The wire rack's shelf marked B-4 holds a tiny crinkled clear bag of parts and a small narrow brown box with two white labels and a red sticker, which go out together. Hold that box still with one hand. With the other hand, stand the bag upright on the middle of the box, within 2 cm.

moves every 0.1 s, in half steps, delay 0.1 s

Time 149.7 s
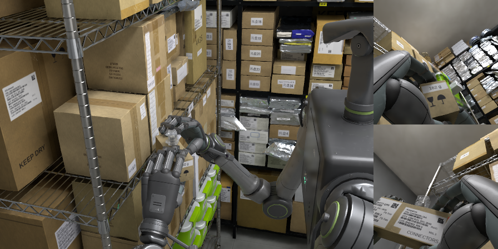C527 R485636484441500419499400501062t518514648i525594650m505594649r485594644l467589630e573722531 L491636456527501596497600499062t519486648i524406650m505406649r486406645l467409630e529719386

hold
Lt500499500i500498500m500498500r500498500l500498500
Lt499500500i500498500m500498500r500498500l500498500
Lt500503500i500495500m500494500r500494500l500494500
Lt499506500i500492500m500491500r500491500l500489500
Lt499510500i500490500m500490500r500489500l500485498
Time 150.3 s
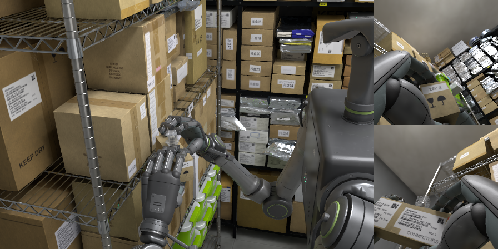C527 R485637484441500419499400501062t518513648i525593650m505593649r485594644l467589630e573722531 L491636456527501596497600500070t519490648i524403650m505403649r486403645l467406630e529719386

Lt499506500l500489498
Lt500501500
hold
R504498502 L501498490
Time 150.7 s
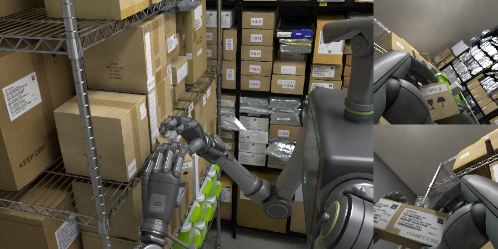C527 R485637484441500419499400501062t518513648i525593650m505593649r485594644l467589630e573722531 L491636456527501596497600500087t518498648i524393650m505393649r486392645l467390628e529719386

R507498511t500519498i499491499 L496498474l501501500
R508498523500502500500 L490498457
R509498531500504500500 L487498441l500501501
R509500535500510500500 L486498439l500501501
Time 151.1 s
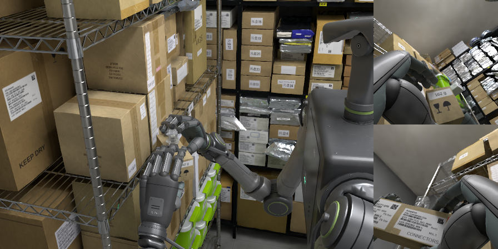C527 R486637486441501419499400500062t517513648i525593650m504593649r485594644l467589630e574721534 L490636452527501596497600500086t518497648i524393650m505393649r486392645l468391628e528719382

R507500537500518500500 L487498445l500501500
R506500542500524500500 L490498461l500499500
R507500550502532498500 L496496476
R510502563502538498500
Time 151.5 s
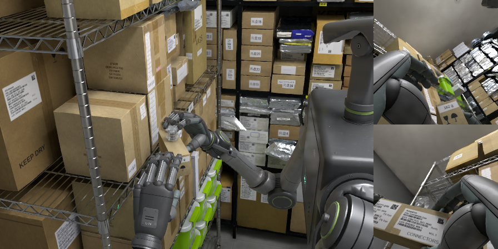C527 R486637493433501425498400500062t517513648i525593650m504593649r485594644l467589630e580720542 L488635444527501596497600500086t518497648i524393650m505393649r486392645l468393630e525717369

R513502577502544498500
R519504593502548498500 L504498500
R524506606500550498500
R531508616500548498500
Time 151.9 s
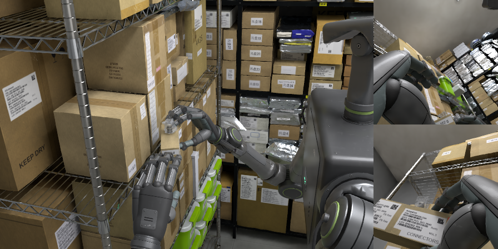C527 R487638507417504444496400499062t517513648i525593650m504593649r485594644l467589630e591717552 L487635443527501596497600500086t518497648i524393650m505393649r486392645l467392629e525717367

R537510623498546498500
R542510625498540500500
R545510618496534502500t502519498r500498500
R547510614496528504500
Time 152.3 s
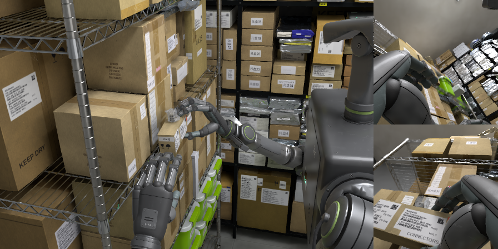C527 R492640529406505466494400501062t517513648i525593650m504593649r485594644l467589630e611706569 L488635443527501596497600500086t518497648i524393650m505393649r486392645l467392629e525717367

R551512616496522504500
R553514620497520506500
R556516625497516506500
R558516627496514504500
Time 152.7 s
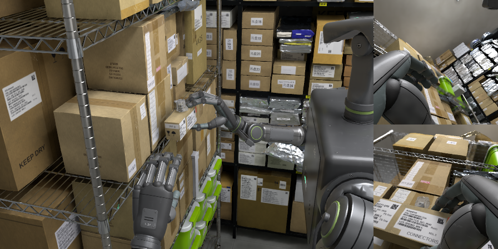C527 R500642549402503478497400503062t518513648i525593650m504593649r485594644l467589630e629687584 L488635443527501596497600500086t518497648i524393650m505393649r486392645l467392629e525717367

R556516629498510504500
R554516630500510502500
R550516632500510502500
R547512634500510502500
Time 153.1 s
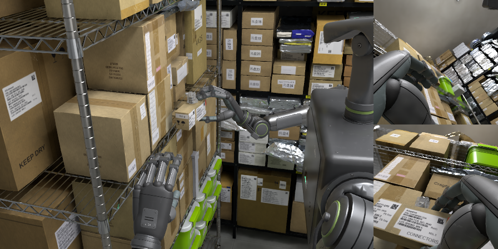C527 R508646571401501483498400504062t518513648i525593650m504593649r485594644l467589630e641662595 L488635443527501596497600500086t518497648i524393650m505393649r486392645l467392629e525717367

R543508637502510502500
R541502639504512502500
R537498639504514502500
R533494638504514502500
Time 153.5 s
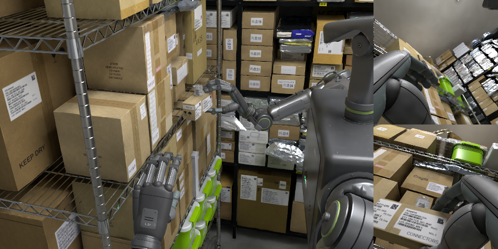C527 R515647594401501488499400503062t518513648i525593650m504593649r485594644l467589630e643641601 L488635443527501596497600500086t518497648i524393650m505393649r486392645l467392629e525717367

R528492630504514502500
R523490620506514501500
R516492605504514500500
R506492588502512500500
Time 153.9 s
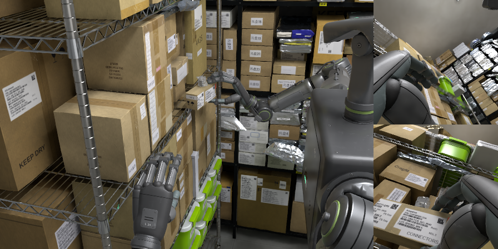C527 R519647615400501495499400500062t518513648i525593650m504593649r485594644l467589630e641631603 L488635443527501596497600500086t518497648i524393650m505393649r486392645l467392629e525717367

R490496571
R475500559500506500500
R466502543
R465502531
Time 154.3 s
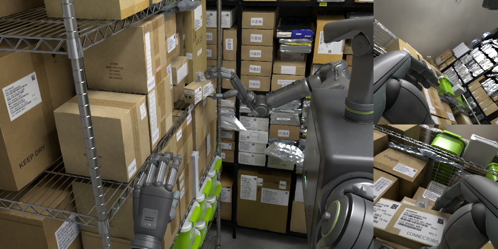C527 R517647627400501498499400499062t518513648i525593650m504593649r485594644l467589630e639633604 L488635443527501596497600500086t518497648i524393650m505393649r486392645l467392629e525717367

R472502519
R479500512
R488498505
hold
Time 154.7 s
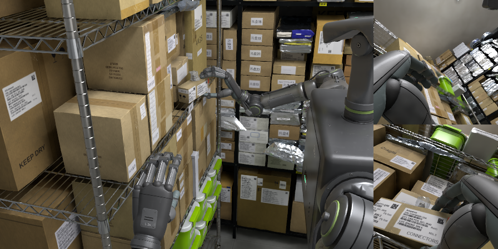C527 R512647631400501499499400499062t518513648i525593650m504593649r485594644l467589630e636641604 L487635443527501596497600500086t518497648i524393650m505393649r486392645l467392629e525717367

hold
hold
R502498496
hold
hold
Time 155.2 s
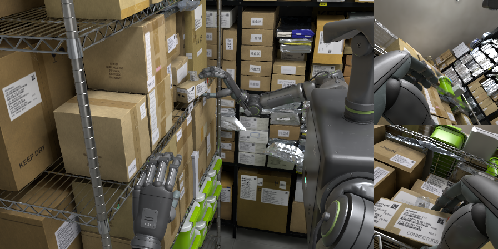C527 R511648631400501499499400499062t518513648i525593650m504593649r485594644l467589630e635642604 L488635443527501596497600500086t518497648i524393650m505393649r486392645l467392629e525717367

L502500496
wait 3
Rt500513499i500493499m500495499r500499500
Rt500504500i500498500m500499500
Rt500499500i500501500m500501500r500501500
Rl500501500
Ri500501500m500501500r500501500l500502500
Rt500499500i500501500m500501500r500502500
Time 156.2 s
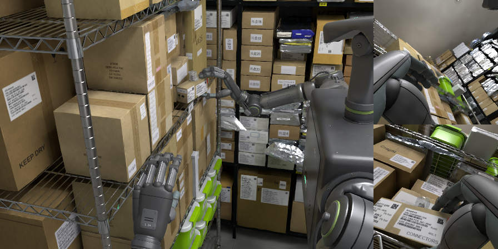C527 R511648631400501499499400499066t518511648i525594650m504595649r485594644l467589630e635643604 L488636443527501596497600500086t518497648i524393650m505393649r486392645l467392629e525717367

Rt500497500i500503500m500504500r500504500l500504500
Rt500494500i500508500m500508500r500508500l500509500
Rt500493500i500511500m500510500r500510500l500515500
Rt500492500i500511500m500511500r500511500l501513499
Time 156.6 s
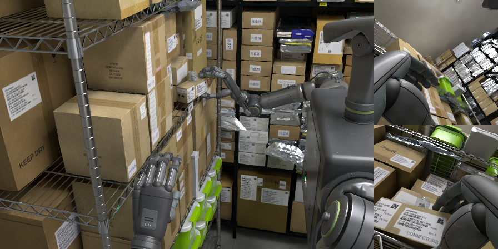C527 R511648631400501499499400499077t518506648i525601650m504601649r485601644l467598630e635643604 L487636443527501596497600500086t518497648i524393650m505393649r486392645l467392629e525717367

Rt500495500l501507499
Rt500499500l500505498
R506496495
R519496492
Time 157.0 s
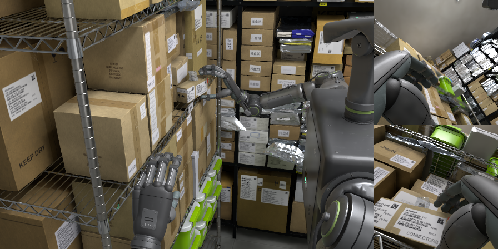C527 R511648631400501499499400499091t518501648i525609650m504610649r485610644l467610629e635643604 L487636443527501596497600500086t518497648i524393650m505393649r486392645l467392629e525717367

R535496487500500502500
R549496483498500502500
R553492483
R541478490
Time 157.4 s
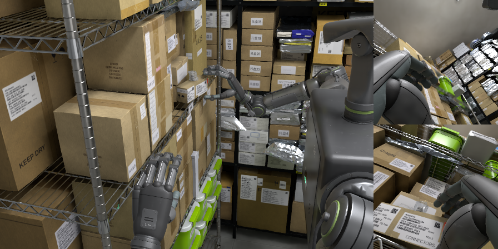C527 R517647630400500500500400500090t518501648i525609650m504610649r485610644l467612628e637639604 L488636443527501596497600500086t518497648i524393650m505393649r486392645l467392629e525717367

R524462500
R507454509
R495456514
R489468515500500502500
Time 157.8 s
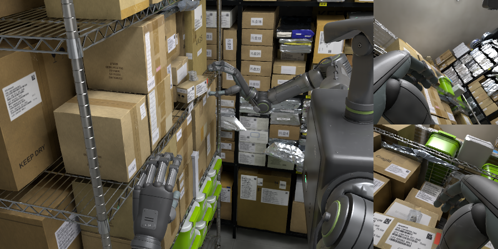C527 R520642630400500499500400500090t518501648i525609650m504610649r485610644l467612628e638627605 L488636443527501596497600500086t518497648i524393650m505393649r486392645l467392629e525717367

R489482513
R491492511
R491496509
R491496507
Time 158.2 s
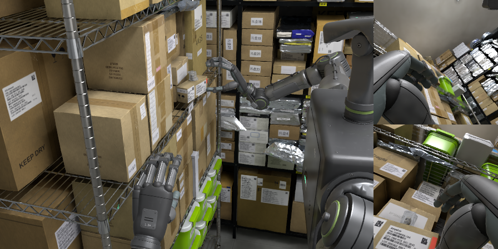C527 R518640633400500499500400500090t518501648i525609650m504610649r485610644l467612628e636626606 L488636443527501596497600500086t518497648i524393650m505393649r486392645l467392629e525717367

R493496507
R493496507
R493496507
R493496507t499500500
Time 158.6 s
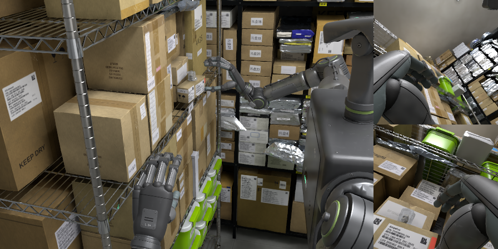C527 R516640634400500499500400500090t518502648i525609650m504610649r485610644l467612628e636629606 L487636443527501596497600500086t518497648i524393650m505393649r486392645l467392629e525717367

R493496507
R493498507
R496498504
R512500503
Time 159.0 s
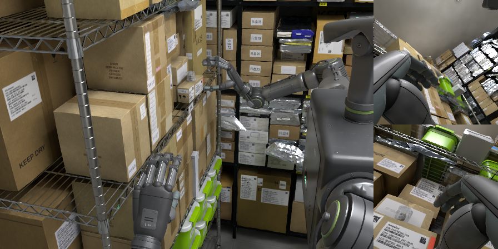C527 R515640636400500499500400500090t518501648i525609650m504610649r485610644l467612628e635631606 L488636443527501596497600500086t518497648i524393650m505393649r486392645l467392629e525717367

R534504499
R556508497
R568510496
R562510496
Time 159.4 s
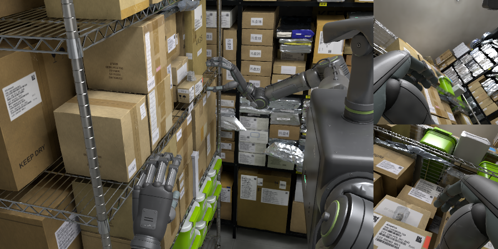C527 R520641637400500500500400500090t518501648i525609650m504610649r485610644l467612628e636629606 L487636443527501596497600500086t518497648i524393650m505393649r486392645l467392629e525717367

R548506498
R528502497
hold
hold
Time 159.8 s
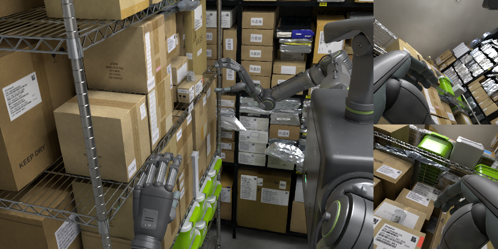C527 R527643637400500499500400500090t518501648i525609650m504610649r485610644l467612628e639624605 L488636443527501596497600500086t518497648i524393650m505393649r486392645l467392629e525717367

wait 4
R504496496
hold
hold
hold
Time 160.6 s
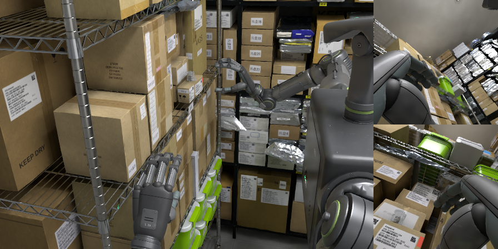C527 R528643637400500499500400500090t518501648i525609650m504610649r485610644l467612628e639624605 L487636443527501596497600500086t518497648i524393650m505393649r486392645l467392629e525717367

hold
hold
hold
hold
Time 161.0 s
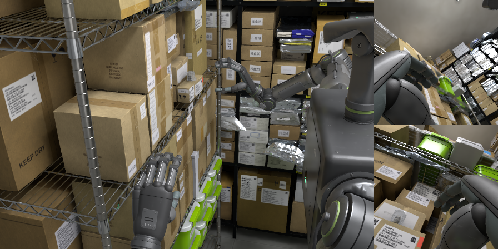C527 R528643637400500499500400500090t518501648i525609650m504610649r485610644l467612628e639624605 L488636443527501596497600500086t518497648i524393650m505393649r486392645l467392629e525717367

hold
hold
hold
hold
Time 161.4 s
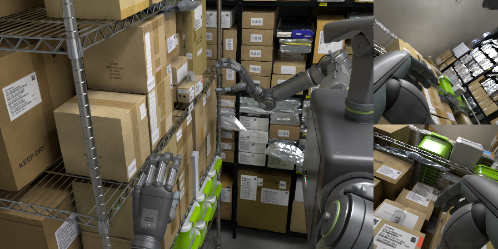C527 R528643637400500499500400500090t518501648i525609650m504610649r485610644l467612628e639624605 L488636443527501596497600500086t518497648i524393650m505393649r486392645l467392629e525717367

done
